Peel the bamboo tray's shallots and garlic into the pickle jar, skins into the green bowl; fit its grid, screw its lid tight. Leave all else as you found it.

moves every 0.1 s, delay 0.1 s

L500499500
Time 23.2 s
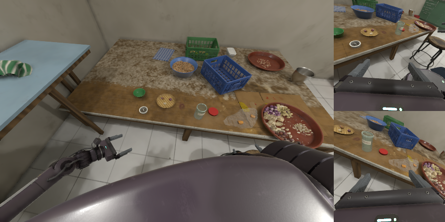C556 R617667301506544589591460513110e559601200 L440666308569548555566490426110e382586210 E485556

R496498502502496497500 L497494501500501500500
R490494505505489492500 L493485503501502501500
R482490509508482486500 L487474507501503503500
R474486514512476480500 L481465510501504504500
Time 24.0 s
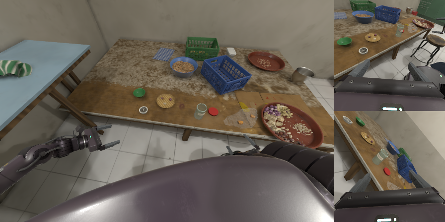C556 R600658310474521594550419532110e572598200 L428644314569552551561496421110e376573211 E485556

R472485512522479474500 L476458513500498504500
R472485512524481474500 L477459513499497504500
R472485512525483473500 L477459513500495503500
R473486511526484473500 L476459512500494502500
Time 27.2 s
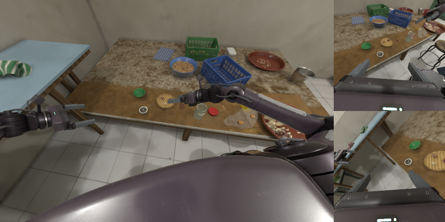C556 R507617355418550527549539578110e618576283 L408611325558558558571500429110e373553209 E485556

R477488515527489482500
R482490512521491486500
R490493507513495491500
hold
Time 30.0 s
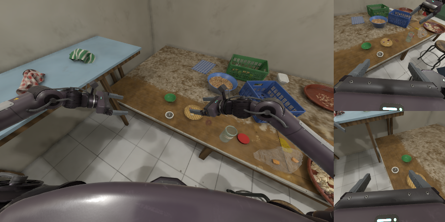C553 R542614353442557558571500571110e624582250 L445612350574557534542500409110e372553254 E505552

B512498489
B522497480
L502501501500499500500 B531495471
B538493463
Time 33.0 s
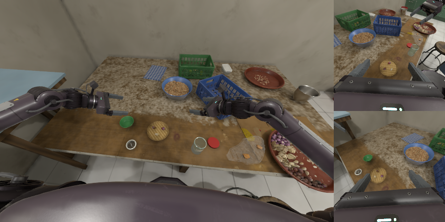C553 R542614353442557558571500571110e624581250 L445613350574557535543500410110e372552254 E505552

R500523499e499523501 L501524499e500527501
R500525499e499524501 L501524500e500528502
R501524499e499523501 L500523498e500526501
R501520499e499522501 L500520499e500524500
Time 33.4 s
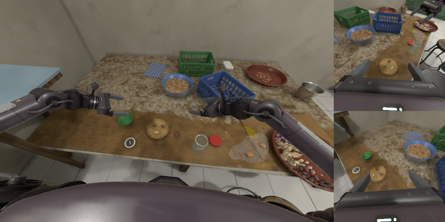C553 R542616353442558558571500571110e624581250 L445614350574557535543500410110e372552254 E505552

R500519499e499522501 L500520498e500524501
R500520499e499521501 L500519499e500524501
R500519499e499520501 L500519498e500522501
R500517499e499519501 L500517499e500521501
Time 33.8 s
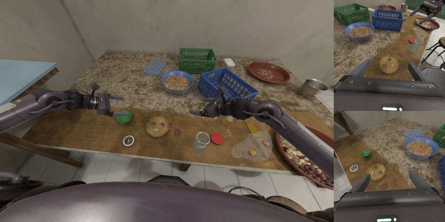C553 R542616353442557558571500571110e624581250 L445614350574557535543500410110e372553254 E505552

R500517499e499519502 L500516499e500521501
R501518499e500520501 L500518499e500522501
R501519499e500521501 L500519498e500523501
R500520500e499522501 L501519499e500524500
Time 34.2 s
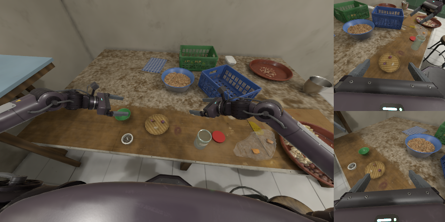C553 R542616353442557558571500571110e624581250 L445614350574557535543500410110e372552254 E505552

R500519500e499521502 L500519498e500523501
R500519499e500520501 L500518499e500522501
R500519499e500521501 L500519498e500522501
R500519499e499522501 L500519499e500523501
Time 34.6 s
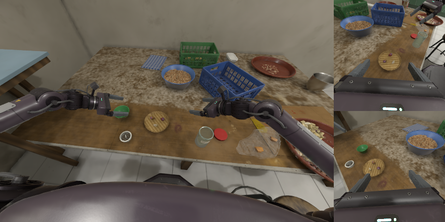C553 R542615353442557558571500571110e624582250 L445614350574557535543500410110e372553254 E505552

R501518499e499521501 L500519499e500523501
R501514499e500519502 L500514499e500520500
R500508499e500514502 L500508499e500514500
R500503499
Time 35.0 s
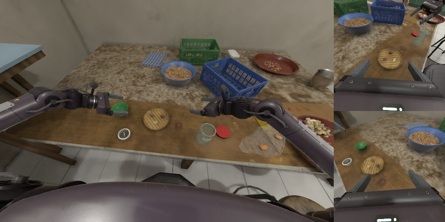C553 R542614352442558558571500571110e624582251 L445612350574557535543500410110e372552254 E505552

hold
hold
hold
hold
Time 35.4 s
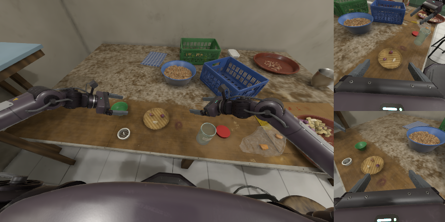C553 R542614353442557558571500571110e624582251 L445612350574557535543500410110e372552254 E505552

L508505503500504502460
L517512508500508505460
L527517512501512507460
L534520515501515508500
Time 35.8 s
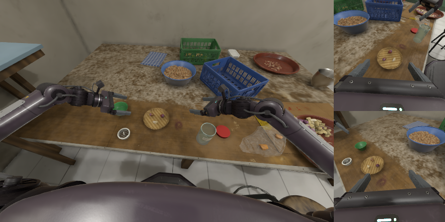C553 R542614353442558558571500571110e624582251 L450616353574561529535502406110e374565258 E505552

L538522517500517510460
L540524517501518511460
L540524517501518510466e540499557
L539524518501518510500e541484555
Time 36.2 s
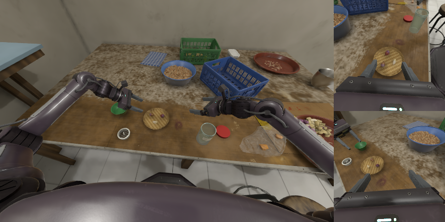C553 R542614352442558558571500571110e624582250 L467627360570571510508506401070e389579281 E505552

L537523519501518511500e548478553
L535525517501518511500e555475549
L529526514501518510500e559475540
L521527510501517510500e563478533
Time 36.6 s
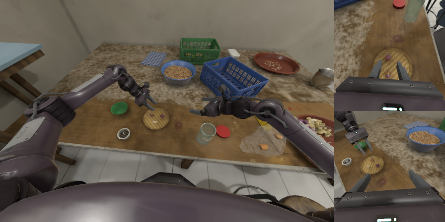C553 R542614352442557558571500571110e624582250 L483638368558581492479506402042e409571304 E505552

L513526506501516510500e561481522
L506524502502515510500e554483516
L501521500502514509500e547489508
L499518499501511507500e540496504
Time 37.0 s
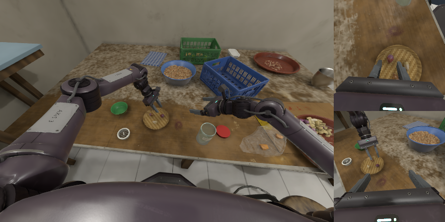C553 R542614352442557558571500571110e624582250 L488649371543588480455502411042e434562315 E505552

L498513498500507504500e527501501
L498506498500503502500e513502500
L498501498501501501500e504502500
Le502502500
